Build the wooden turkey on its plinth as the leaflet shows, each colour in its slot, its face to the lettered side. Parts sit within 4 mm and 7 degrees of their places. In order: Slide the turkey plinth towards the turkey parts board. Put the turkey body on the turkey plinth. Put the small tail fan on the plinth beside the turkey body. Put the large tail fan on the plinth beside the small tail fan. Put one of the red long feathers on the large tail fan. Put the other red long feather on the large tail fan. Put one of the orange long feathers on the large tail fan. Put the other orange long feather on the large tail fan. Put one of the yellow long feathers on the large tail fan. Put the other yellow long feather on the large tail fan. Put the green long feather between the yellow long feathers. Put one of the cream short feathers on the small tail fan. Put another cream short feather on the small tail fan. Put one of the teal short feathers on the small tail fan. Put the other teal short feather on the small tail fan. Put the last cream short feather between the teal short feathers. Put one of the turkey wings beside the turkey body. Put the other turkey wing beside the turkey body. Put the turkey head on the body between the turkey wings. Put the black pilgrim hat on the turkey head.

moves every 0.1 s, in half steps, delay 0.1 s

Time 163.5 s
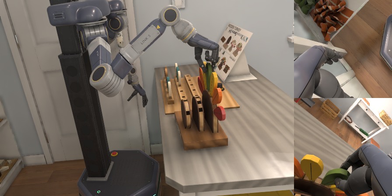C523 R552576473508599494600491496004t516532624i517556626m506545563r490543556l478542551e461572458 L464689666458591506410458512096t515512623i521394624m504394625r487393622l472396602e402596638

R498484502t500492500i499511500m500500502r500499502l500499501
R496464502t499491500i498512500m500497504r500500504l501497503
R496448506t499495500m500499509r500499504l500499504
R490444521498500498500m500499507r500497504l500499503
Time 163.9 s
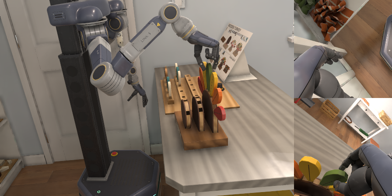C523 R552572473508599494600491496015t516525624i517566626m506544565r490542558l478541552e462570457 L464689666458591506410458512096t515512623i521394624m504394625r487393622l472396602e402596638

R483452543496500496500m500501506r500498504l501499505
R473476568494498494500m500500502r500498504e506488498
R468502588492498493500m500500502r500500502l501500504e504502502
R467528594492498493500m500500502r500500502l500500502e505520508
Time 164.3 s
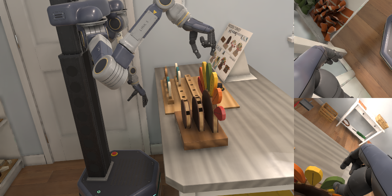C523 R549563482512599492599488497019t515523624i516571626m506543573r490540563l479539558e465565456 L464689666458591506410458512096t515512623i521394624m504394625r487393622l472396602e402596638

R471546594493496491500e505534512
R477558591493496491500m500501501r500500502e511534517
R480560589493496491500
R476562588493496491500
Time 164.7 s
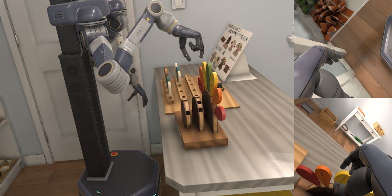C523 R543573502518597486598482500019t515523624i516571626m506543574r490540566l479539560e466571459 L464689666458591506410458512096t515512623i521394624m504394625r487393622l472396602e402596638

R472562586493496491500
R462562581491496491500e520530526
R452560577491496491500e520528526
R443558572493498491500e524530530
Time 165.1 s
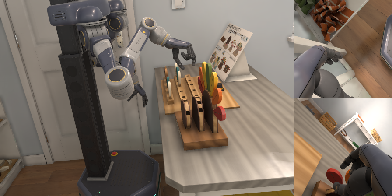C523 R537586520525595480597475504019t515523624i516571626m506544574r490540566l479539560e471579464 L464689666458591506410458512096t515512623i521394624m504394625r487393622l472396602e402596638

R437556570493498491500e529530536
R437552566493496491500e533528541
R442546560494498494500e537526545
R455536543496498496500e527522540
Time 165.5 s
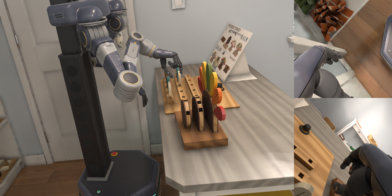C523 R524599536532591476595469508019t515523624i516571626m506544574r490540566l479539560e477585472 L464689666458591506410458512096t515512623i521394624m504394625r487393622l472396602e402596638

R472524526e516514527
R485512511
R496504504
hold
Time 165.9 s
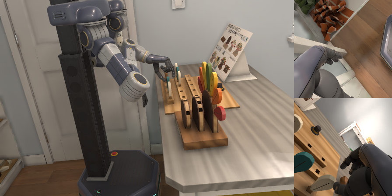C523 R518604542535590474594467509019t515523624i516571626m506544574r490540566l479539560e481589478 L464689666458591506410458512096t515512623i521394624m504394625r487393622l472396602e402596638

hold
hold
hold
R498500498
hold
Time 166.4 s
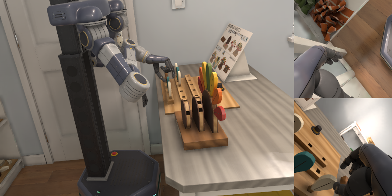C523 R518605542534590474594467509019t515523624i516571626m506544574r490540566l479539560e481589478 L464689666458591506410458512096t515512623i521394624m504394625r487393622l472396602e402596638

hold
hold
R500510500t500505500i499493499
R500524498500498502500
R498532498i500494500
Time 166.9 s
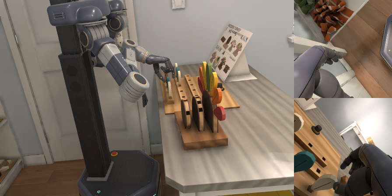C523 R518606542534590474594467509017t515524624i515569626m506544574r490540566l479539560e481589478 L464689666458591506410458512096t515512623i521394624m504394625r487393622l472396602e402596638

R498532500t500504500i501495500
R498522500t500504500i501495500
R498512500t500504500i501494500
Rt500504500i500495500
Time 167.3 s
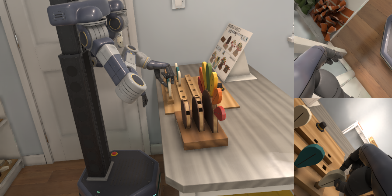C523 R518612542534591475594468510007t515530624i516561625m506544575r490540566l479539560e478588475 L464689666458591506410458512096t515512623i521394624m504394625r487393622l472396602e402596638

Rt500504500i500495500
Rt500501500i500498500
Rt500506498i501493497m500500499r500500499l500500499
R500496500t501511496i502488495m500500497r500500497l500500497
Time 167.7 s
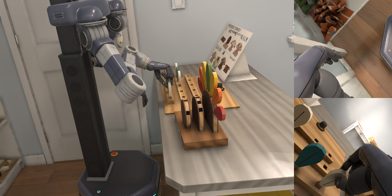C523 R518613542534591475594468510003t515532625i516558626m506544575r490540566l479539560e478588475 L464689666458591506410458512096t515512623i521394624m504394625r487393622l472396602e402596638

R500490500t502514495i503486494l501500497
R498476500i502488495m500500497r500500497
R498460500t502514496i502487496m500500497r500500497l501501497
R500440500504500500500m500500497r500500497e517500513
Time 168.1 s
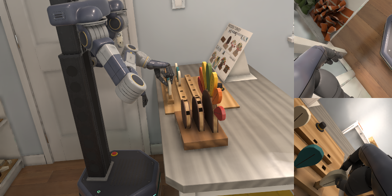C523 R518610542533591475594468510001t515533624i517556625m506544571r490540563l479539557e478588476 L464689666458591506410458512096t515512623i521394624m504394625r487393622l472396602e402596638

R502426498508500501500i502487495m500500497r500500497l500500498e519498513
R502438496508500501500m500500497r500500497l500500498e515500511
R502456496506500500500e511500509
R502464496506500500500m500500497r500501498l500501498e512498507
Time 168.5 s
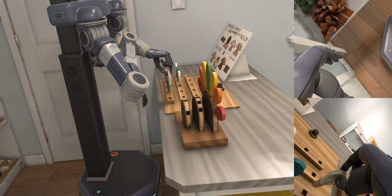C523 R518597542533592479594468509001t515533624i516555625m507544568r491540559l479540554e482589478 L464689666458591506410458512096t515512623i521394624m504394625r487393622l472396602e402596638

R502464494506500500500
R502464496504500500500t502515495i502489496m500500497r499501499l500501499
R502464496504500500500
R504466494506500500500m500501498r499501499l500501499
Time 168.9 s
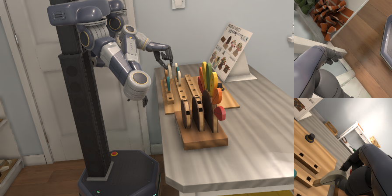C523 R519589541532593483595469508001t515533624i516555625m507544565r490541558l479541552e485588480 L464689666458591506410458512096t515512623i521394624m504394625r487393622l472396602e402596638

R505466490506500500500e513478491
R507466490506500500500e515464483
R507466490506500500500r500502499e513466485
R507466490506500500500e511472487
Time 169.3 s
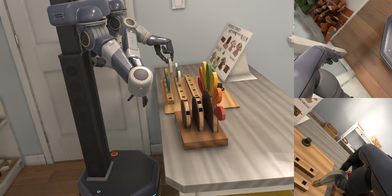C523 R521581539532594487595469506002t515533624i516555625m507545563r490541557l478542551e488583479 L464689666458591506410458512096t515512623i521394624m504394625r487393622l472396602e402596638

R511462489506500500500e507470482
R526446472510500501500e487456459
R542432453516498503500e461442433
R551438436520498503500e431456425
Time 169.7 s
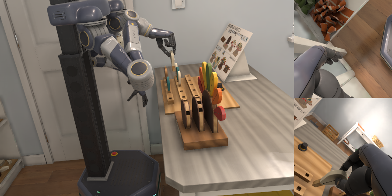C523 R524572536531595493595469505002t515533624i516555625m507545563r490543556l478542551e488575474 L464689666458591506410458512096t515512623i521394624m504394625r487393622l472396602e402596638

R558456424522498502500e420498446
R558480414522500502500e424538472
R553498408522500502500e430554491
R539508401522498502500
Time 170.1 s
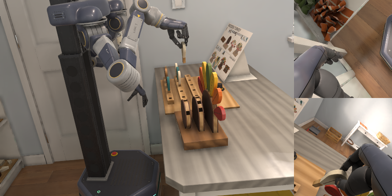C523 R537563520528596508596472501002t515533624i516555625m507545563r490543556l478542551e473573462 L464689666458591506410458512096t515512623i521394624m504394625r487393622l472396602e402596638

R522514395520498501500
R498514396520500503500
R477514396522500504500
R465514397522500502500e439528506
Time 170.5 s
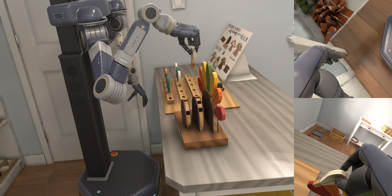C523 R542565498526594524597474498002t515533624i516555625m507545563r490543556l478542551e459584463 L464689666458591506410458512096t515512623i521394624m504394625r487393622l472396602e402596638

R459514399520500503500
R465516399518498503500
R477522398520498503500
R489526397520500503500
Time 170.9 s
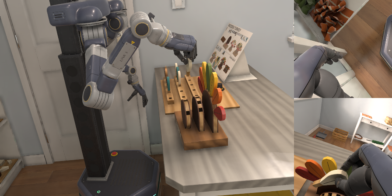C523 R534568476524589539597476495002t515533624i516555625m507545563r490543556l478542551e448589464 L464689666458591506410458512096t515512623i521394624m504394625r487393622l472396602e402596638

R501528398518500503500e501480486
R513532399518498503500e511470481
R521536401518500503500
R527544410516500503500t503515495
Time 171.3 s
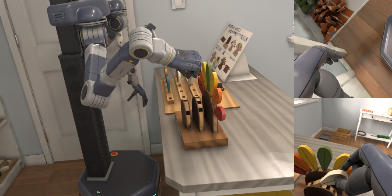C523 R534575453521583552598480492002t515533624i516555625m507545563r490543556l478542551e448585462 L464689666458591506410458512096t515512623i521394624m504394625r487393622l472396602e402596638

R530550418514500503500
R526558446512500503500
R522566476510500503500
R514556503506502500500
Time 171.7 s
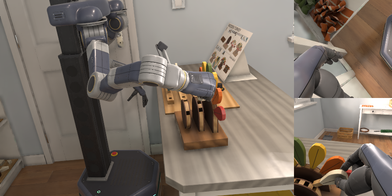C523 R540586436519576562598483491002t515533624i516555625m507545563r490543556l478542551e457578459 L464689665458591506410458512096t515512623i521394624m504394625r487393622l472396602e402596638

R505536520502502500500
R497518520
hold
R500498502500500500500
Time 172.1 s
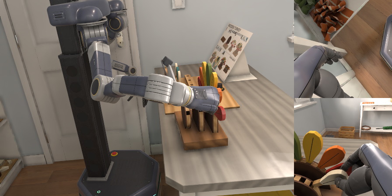C523 R542595438519574565598484490002t515533624i516555625m507545563r490543556l478542551e458582461 L464689666458591506410458512096t515512623i521394624m504394625r487393622l472396602e402596638

hold
hold
hold
hold
R498496504
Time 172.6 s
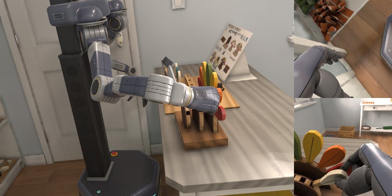C523 R542595438519574565598484490002t515533624i516555625m507545563r490543556l478542551e458582461 L464689666458591506410458512096t515512623i521394624m504394625r487393622l472396602e402596638

R496496504
hold
hold
hold
R500498504500500502500
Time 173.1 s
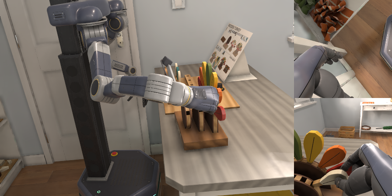C523 R541595438519574565598484490002t515533624i516555625m507545563r490543556l478542551e458582462 L464689666458591506410458512096t515512623i521394624m504394625r487393622l472396602e402596638

R502502506500502504500
R501504508498504506500
R499506508498504504500
R499504510498504502500e488506501
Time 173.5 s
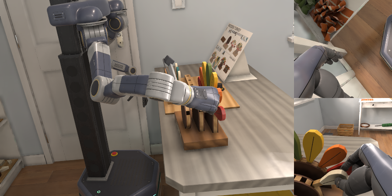C523 R542596439518575564598487488002t515533624i516555625m507545563r490543556l478542551e457583462 L464689666458591506410458512096t515512623i521394624m504394625r487393622l472396602e402596638

R499504510
R497504510500500500500
R497504510
R497504510
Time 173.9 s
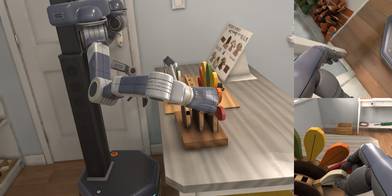C523 R542597441518575563598487487002t515533624i516555625m507545563r490543556l478542551e456584462 L464689666458591506410458512096t515512623i521394624m504394625r487393622l472396602e402596638

R497504510
R497504510
R499502510
R499502512
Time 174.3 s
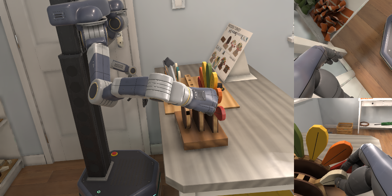C523 R542599443518575563598487487002t515533624i516555625m507545563r490543556l478542551e455586463 L464689666458591506410458512096t515512623i521394624m504394625r487393622l472396602e402596638

R499504512
R497504510
R497504510
R499504510
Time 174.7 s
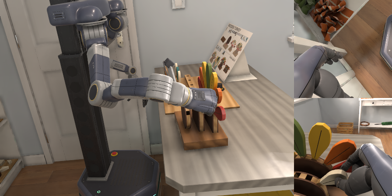C523 R542600445518575563598487487002t515533624i516555625m507545563r490543556l478542551e454588465 L464689666458591506410458512096t515512623i521394624m504394625r487393622l472396602e402596638

R499504510
R497502508
R498500506
hold
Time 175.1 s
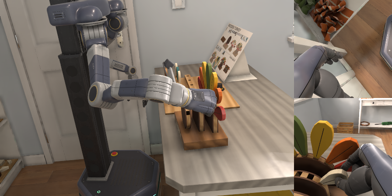C523 R542601446518575563598487487001t515534624i516556625m507545563r490543556l478542551e454589465 L464689666458591506410458512096t515512623i521394624m504394625r487393622l472396602e402596638

hold
Rt502508498i501493498
R500500506t500501500i500499500
Rt500499500i500501500
R500500502t500497500i500502500
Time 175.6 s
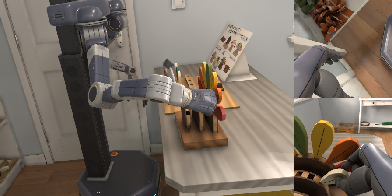C523 R542601446518575563598487487003t515533624i516557626m507545563r490543556l478542551e454589466 L464689666458591506410458512096t515512623i521394624m504394625r487393622l472396602e402596638

R498496496t500496500i500503500
R497490492t500493500i499509499m500500502r500499502l500499501
R495480480t500492500i499511499m500498504r500497503l500499504
R492470467i499509500m500499508r500498506l500499503
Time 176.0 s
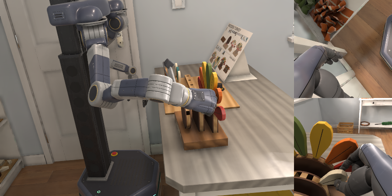C523 R542600445518575563598487487012t515527624i516563625m507545564r490542557l478541551e454589465 L464689666458591506410458512096t515512623i521394624m504394625r487393622l472396602e402596638

R486456475498500500500m500500505r500499504l501499505
R480446495m500500506l500500503
R478444530496500500500m500499504r500500502l500500503
R477450565494502498500r500500502e467528512
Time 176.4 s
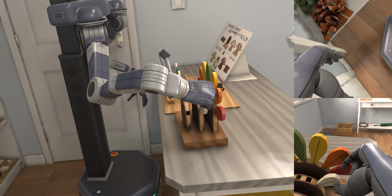C523 R539590441518576562598487487019t515523624i515570626m507544572r490540562l478540557e454584462 L464689665458591506410458512096t515512623i521394624m504394625r487393622l472396602e402596638

R481466591494502498500m499500502r500500502l500500502e464542523
R488480605494500498500r500500502e474548532
R492492610494500498500r500500502l501500501e481548537
R494500612494500498500r500500502l501499501e485546541
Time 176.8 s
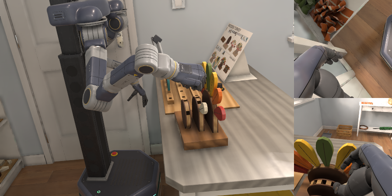C523 R535584461520579558598485487019t515523624i515570626m506543574r490540565l478540559e448592467 L464689666458591506410458512096t515512623i521394624m504394625r487393622l472396602e402596638

R496504610494500498500e489542541
R496504610494500498500e493538542
R496506610494500496500e495536542
R496508610492500495500
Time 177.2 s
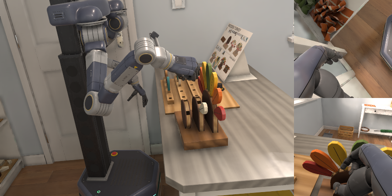C523 R535585485522581554597482487019t515523624i515570626m506543574r490540566l479539560e445601476 L464689666458591506410458512096t515512623i521394624m504394625r487393622l472396602e402596638

R496510608492500497500
R498510608492500497500
R498510610492500497500
R498510610492500497500e510520535
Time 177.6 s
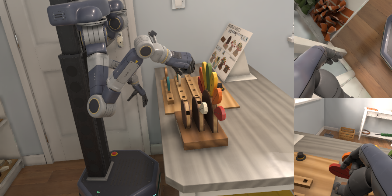C523 R535588509524584548597479487019t515523624i515570626m506543574r490540566l479539560e445609485 L464689666458591506410458512096t515512623i521394624m504394625r487393622l472396602e402596638

R498512608492500497500e512516533
R498512606492500497500e518514531
R496510608492502495500e524512528
R496510608492502495500
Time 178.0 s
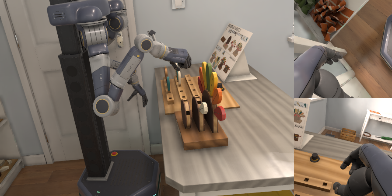C523 R535590533526586543596476488019t515523624i515570626m506543574r490540566l479539560e449612493 L464689666458591506410458512096t515512623i521394624m504394625r487393622l472396602e402596638

R498512608492500497500
R498512606492500497500
R498514606492502495500
R496514606492502495500e573486523
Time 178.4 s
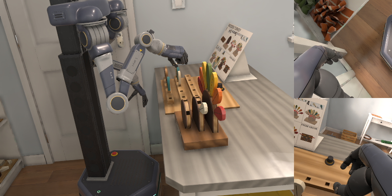C523 R535593557529588538596473489019t515523624i515570626m506543574r490540566l479539560e459613497 L464689666458591506410458512096t515512623i521394624m504394625r487393622l472396602e402596638

R496512608494502498500e582478530
R496512608494500498500e585476544
R496514608494500498500e578476558
R496516608494500498500e571474567
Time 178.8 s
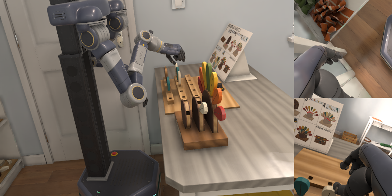C523 R534597580531589533595471490019t515523624i515570626m506543574r490540566l479539560e476608505 L464689666458591506410458512096t515512623i521394624m504394625r487393622l472396602e402596638

R496514608494500496500e561472575
R494516606494500496500e550470580
R495518600494500498500e538470581
R495518592496500498500e527474574
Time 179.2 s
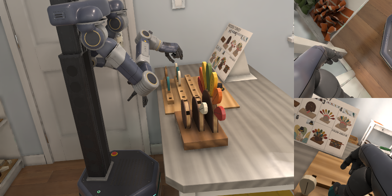C523 R534600604533590528594468491019t515523624i515570626m506543574r490540566l479539560e490602521 L464689666458591506410458512096t515512623i521394624m504394625r487393622l472396602e402596638

R495518568498500498500
R497516542
R497508518
hold
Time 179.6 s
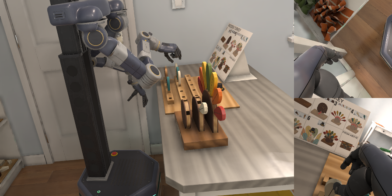C523 R534604618534590526594467491019t515523624i515570626m506543574r490540566l479539560e494598534 L464689666458591506410458512096t515512623i521394624m504394625r487393622l472396602e402596638

R498500498500500500500
hold
R498502498t500503501i500495500
R498512494t500504501i500494500
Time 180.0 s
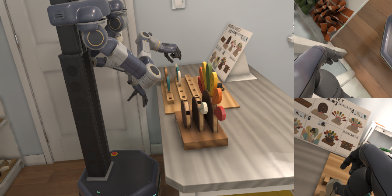C523 R534604618534590526594467491019t515523624i515570626m506543574r490540566l479539560e494598534 L464689666458591506410458512096t515512623i521394624m504394625r487393622l472396602e402596638

R497526492500498500500t500505500i500494500
R496532494t500506500i500494500
R498532496t500506500i500494500
R498524498i501493500
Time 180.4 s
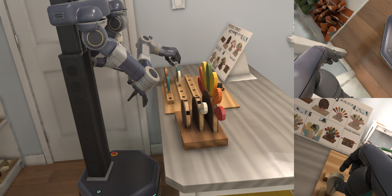C523 R534610617534591526594468492009t515529625i515563626m506543574r490540566l479539560e492601532 L464689666458591506410458512096t515512623i521394624m504394625r487393622l472396602e402596638

R498512498t500505500i501493500
R498504498t500506500i501493500
Rt500503499i500496499
Rt500508497i501490496m500500498r500500498l500500499
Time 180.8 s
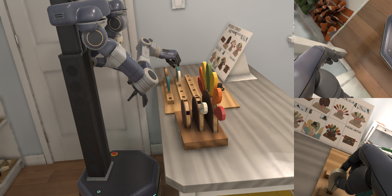C523 R534613617534590526594467492002t515533625i516558627m506543574r490540566l479539560e490602531 L464689666458591506410458512096t515512623i521394624m504394625r487393622l472396602e402596638

Rt501514495i502486494m501500497r500500497l501500497
Rt501516495i502486494m501500497r500500497
Rt501515495m500500497r500500497l501500497
R500494498m500500497r500500497
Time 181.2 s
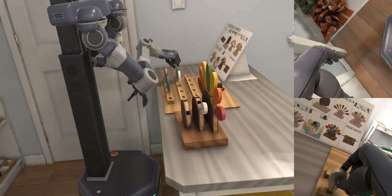C523 R534613617533591526594468492001t515534624i516556626m507543571r490540563l479539557e490602531 L464689666458591506410458512096t515512623i521394624m504394625r487393622l472396602e402596638

R500488498t501514495m500500497r500500497l500500498
R498474500i503486494m500500497r500500497l500500498
R498458498498500500500e521480512
R498436496492500499500m500500497r500501497l500501498e532466522
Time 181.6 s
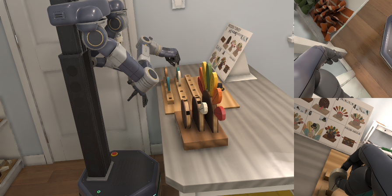C523 R534609617533591526594468492001t515534624i516556625m506544568r490540559l479539554e491601532 L464689666458591506410458512096t515512623i521394624m504394625r487393622l472396602e402596638

R499418492488500501500e538456531
R500408478484500503500i501487495m500500497l500501498e540450529
R499408462480500503500e539448519
R500424438478500502500t503514496m500501498r500501499l500501499e534456498
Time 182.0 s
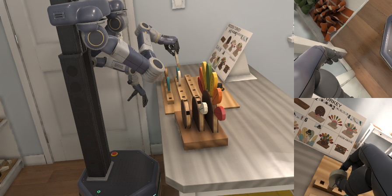C523 R534592613532593517595468495001t514534624i517556625m506544564r490541557l478541552e499592537 L464689666458591506410458512096t515512623i521394624m504394625r487393622l472396602e402596638

R502442422478500502500e528468478
R503466432482500501500
R501486454488500501500t502515495r499502499
R500496470492500501500
